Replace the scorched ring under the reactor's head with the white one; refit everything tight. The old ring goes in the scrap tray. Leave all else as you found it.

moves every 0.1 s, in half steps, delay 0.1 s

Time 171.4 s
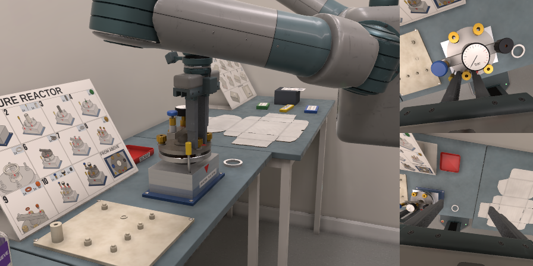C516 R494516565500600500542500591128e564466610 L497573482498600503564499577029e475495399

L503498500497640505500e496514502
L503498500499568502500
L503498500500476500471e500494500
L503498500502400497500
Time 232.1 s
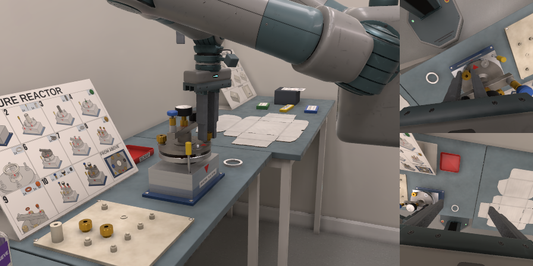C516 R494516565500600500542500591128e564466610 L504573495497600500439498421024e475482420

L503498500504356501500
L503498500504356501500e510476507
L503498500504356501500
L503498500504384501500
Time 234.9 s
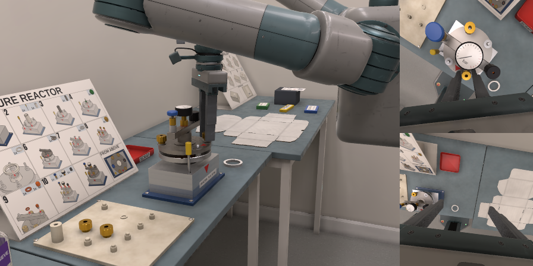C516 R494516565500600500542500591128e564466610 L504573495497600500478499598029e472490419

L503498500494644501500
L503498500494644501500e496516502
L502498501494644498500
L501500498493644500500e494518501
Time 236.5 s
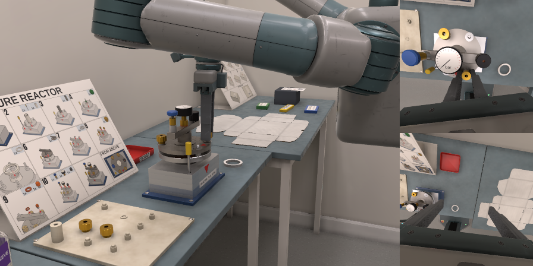C516 R494516565500600500542500591128e564466610 L504573495497600499510501599024e471497419

L503498500506356502500
L503498500506356502500e504484498
L503498500506356502500
L503498500508356503500e503486495
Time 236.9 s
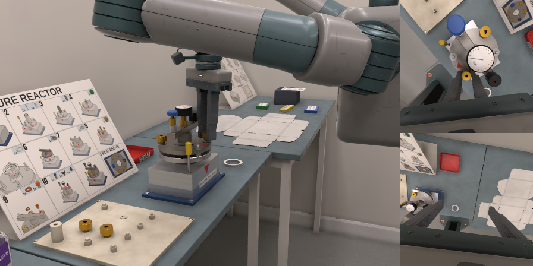C516 R494516565500600500542500591128e564466610 L504573495497600498432499573024e471494420

L502498501508354503500
L502498501508354503500e506482499
L502498501507354505500
L502498501505356503500
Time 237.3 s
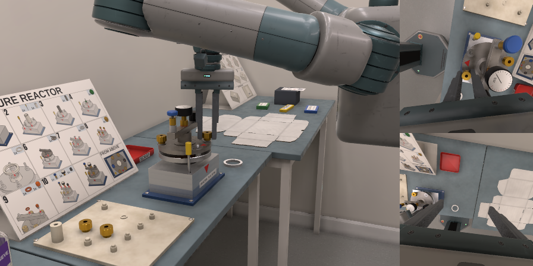C516 R494516565500600500542500591128e564466610 L504573495498600499400498496024e472492419

L502498501505356503500e505480503
L502498501505356503500
L502498501505356503500
L502498501505356503500e505480503
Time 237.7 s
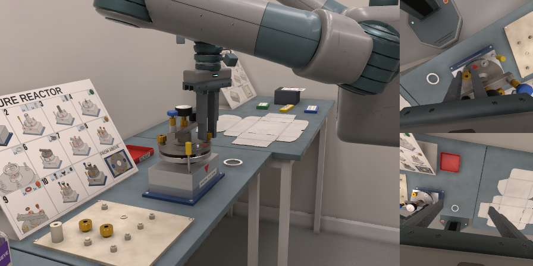C516 R494516565500600500542500591128e564466610 L504573495497600500437498422024e473488419

L503498500504354501500
L503498500506354502500e508476503
L503498500506354502500
L503498500504382501500
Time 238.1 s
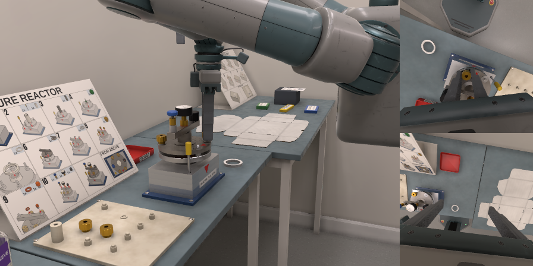C516 R494516565500600500542500591128e564466610 L504573495497600499518500402024e474484420

L503498500504426501500
hold
hold
hold
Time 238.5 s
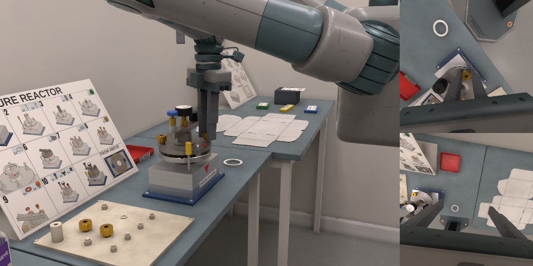C516 R494516565500600500542500591128e564466610 L504573495497600499557501418024e475482421

L503498500502500501500
L503498500502508501510
L503498500500548500505e498506499
L503498500497592500500
L500498500497626500500
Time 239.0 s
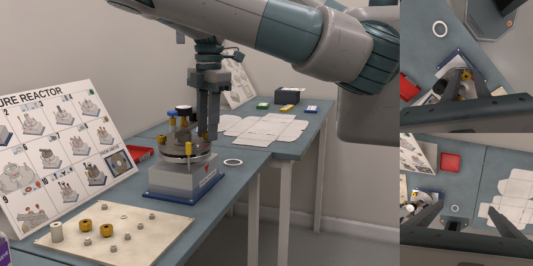C516 R494516565500600500542500591128e564466610 L504573495497600499551501414030e475482420

L500500500496640499500e492524494
L500500500496644499500
L503498500496644499500
L503498500496644499500e494520498
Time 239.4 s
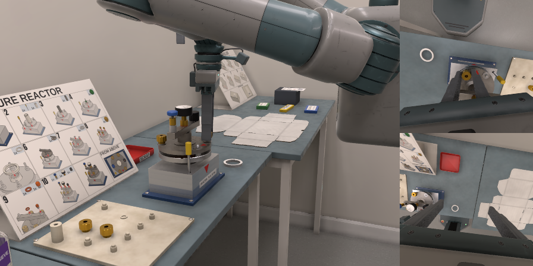C516 R494516565500600500542500591128e564466610 L504573495497600499476499403029e474486420

L503498500496644499500
L502498501496646499500
L502498501496646499500e494522498
L501498498496644499500
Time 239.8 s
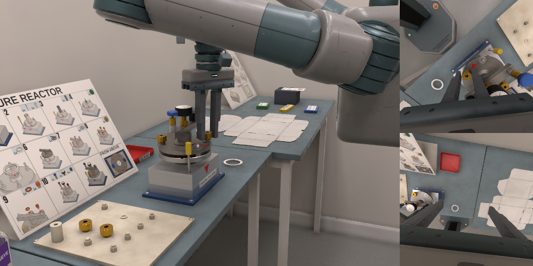C516 R494516565500600500542500591128e564466610 L504573495497600500411497455029e472489420

L501498498496644499500e497516500
L503500500494644501500
L503500500494644501500
L503498500496644499500e496520499
